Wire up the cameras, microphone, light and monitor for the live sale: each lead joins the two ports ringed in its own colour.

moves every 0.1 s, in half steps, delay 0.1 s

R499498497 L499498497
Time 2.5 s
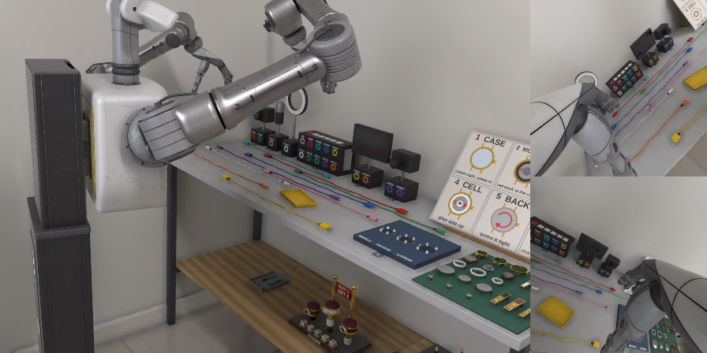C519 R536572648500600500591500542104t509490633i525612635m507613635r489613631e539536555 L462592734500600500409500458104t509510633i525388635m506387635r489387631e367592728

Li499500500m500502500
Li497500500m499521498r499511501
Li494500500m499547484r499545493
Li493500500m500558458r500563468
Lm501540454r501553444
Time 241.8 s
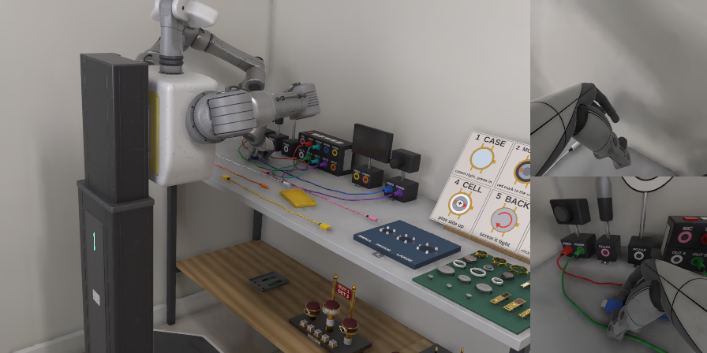C519 R502665783466581547581500558005t517535622i519565623m507547574r489544566e535585675 L475631831506581558599500489016t516472622i517427624m507453580r489457571e429550774

R499470496t500504499i500495498m500500497r500501497
R499470496i501495498m500500497
R499480497m500501498r500501498
hold
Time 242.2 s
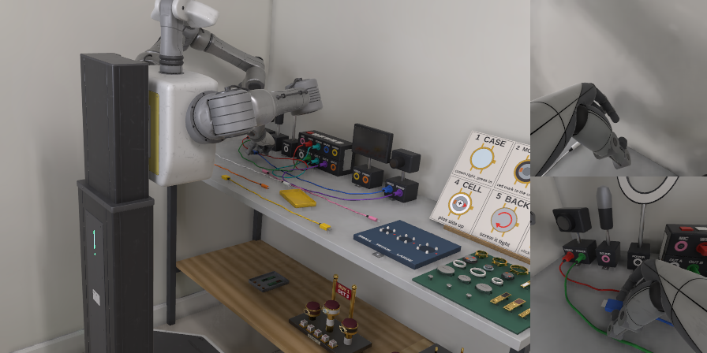C519 R502660783466581547581500558006t517534622i518566624m507547570r489545563e536582675 L475631831506581558599500489016t516472622i517427624m507453580r489457571e429549774

R499496497
hold
hold
hold
R510476489500508500500t501509497i502491496m500500501r500500501
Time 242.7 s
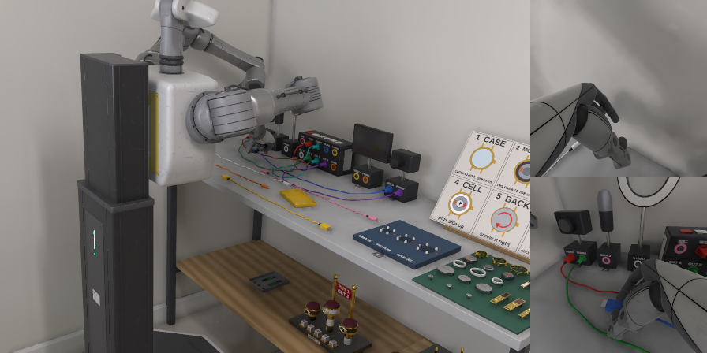C519 R502659783466581547581500558007t517534622i518566624m507548569r489546562e536582675 L475631831506581558599500489016t516472622i517427624m507453580r489457571e429550774

R520450477500516500500t502515495i503485493
R529428470500522500500t502519493i503481490m500500499r500501500
R533420465500526500500t503523491i504479488r500501499
R538418464498530499500t503526488i505476485
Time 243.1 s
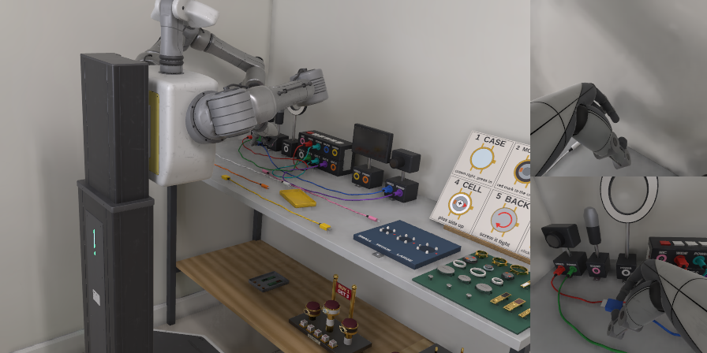C519 R508647778473581552589500545005t517535622i518565623m507548569r489546562e540572672 L475631831506581558599500489016t516472622i517427624m507453580r489457571e429549774

R539424465498532499500t503530486i506473482r500500499
R538440464498534499500t504533484i507470480m500501499
R536458464498534499500t504536481i507468476r500500499
R535476465498536499500t504535481
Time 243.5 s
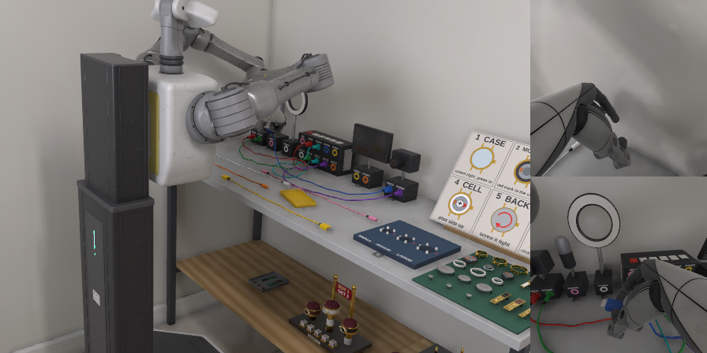C519 R517633770488582557598500520005t517535622i519565623m507549568r489546561e541562669 L475631831506581558599500489016t516472622i517427624m507453580r489457571e429550774

R534490467498536499500t504535481
R534498467500536500500t504535481
R534498467500538500500t504535481
R534498467498538499500t504535481
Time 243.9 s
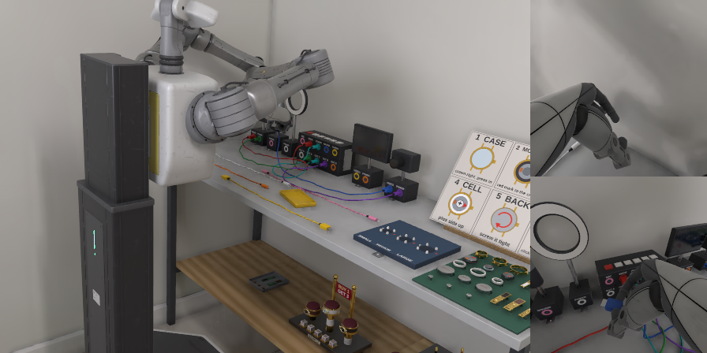C519 R524633765501582558600501497005t517536622i519565623m507549568r489546560e541561669 L475631831506581558599500489016t516472622i517427624m507453580r489457571e429550774

R532498469498538499500t504535481
R532500469498536499500t504535481
R534500469498536499500t504535481
R536500468498538499500t504533483i507469478
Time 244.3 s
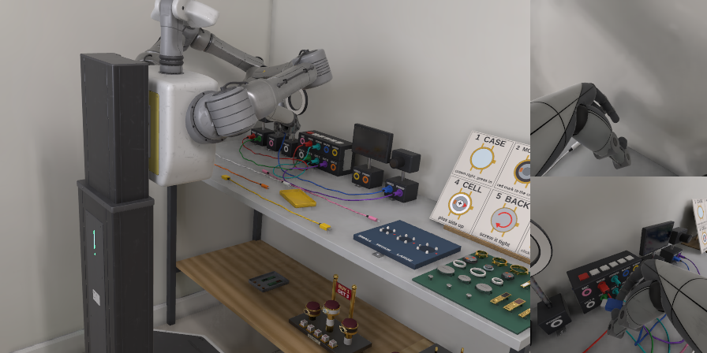C519 R532633758516582555596501471005t517536622i519565623m507549568r489546560e539561670 L475631831507581558599500489016t516472622i517427624m507453580r489457571e429550774

R534498467500538500500t504533483
R534498469500536500500t504530485i506471481
R534498469498536499500t504530485
R534500469498536499500t503527487i505474484m500500499
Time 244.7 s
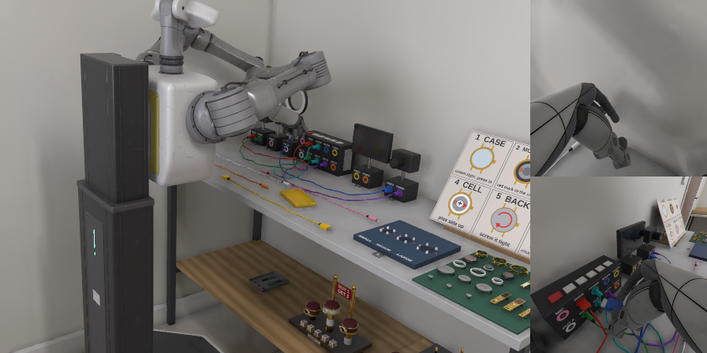C519 R540633752530582548584500446005t517535622i519565623m507549568r489546560e539563671 L475631831506581558599500489016t516472622i517427624m507453580r489457571e429550774

R533504471500534500500t502522491i504479488m500500498r500501499
R532514473500532500500t502516494i503484492m500500499
R532522473500532500500t502516494
R533530477500528500500t502517494m500500501
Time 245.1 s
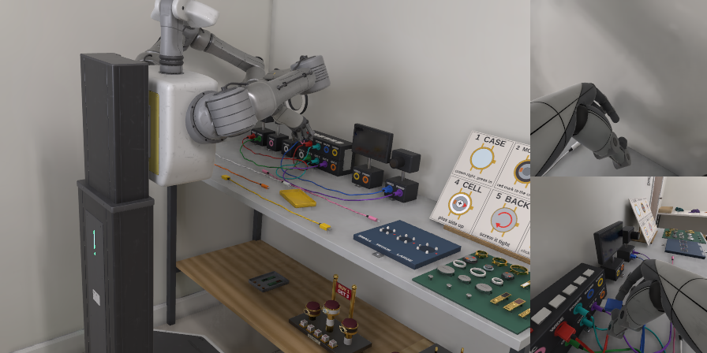C519 R547636746541583539569501428005t517535622i521565624m507549566r489547559e539567672 L475631831507581558599500489016t516472622i517427624m507453580r489457571e429550774

R536534487498524499500t502516494
R539534503498516499500
R541528516500508500500t503518493i501482490r500499501
R537522521t503522491i501478488
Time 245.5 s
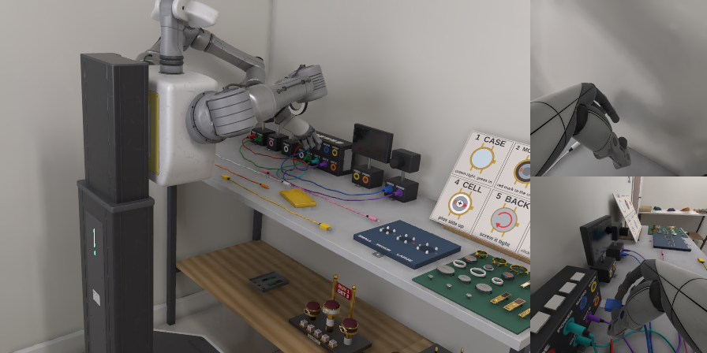C519 R556643747545583533559500419005t517535622i523565624m507549567r489547560e537574674 L475631831507581558599500489016t516472622i517427624m507453580r489457571e429550774

R532514519t504525489i501475485
R518506510t505529487i500473482
R506500502t505532484i504470479
Rt505532484i506471480
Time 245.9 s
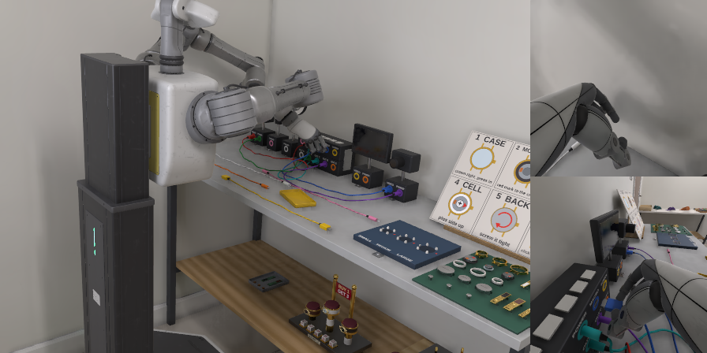C519 R560646750545583533559500419006t517535622i519565623m507549567r489546560e535577675 L475631831507581558599500489016t516472622i517427624m507453580r489457571e429549774

Rt504527487i505475484m500500499r500501499
Rt504522491i504480489m500501498r500501498
Rt504517493i503484492m500500499
hold
